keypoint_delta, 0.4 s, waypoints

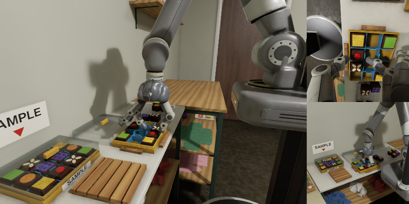R -3 270 603, -4 100 1, -95 -4 30, 47, tips 0 -37 176, 30 112 167, 0 34 178, -30 110 169. Camera 336, 0 28 96, 100 0 0

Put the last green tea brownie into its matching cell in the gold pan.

R508481647507501527493501466t500497500i500513490m500503500r500514488
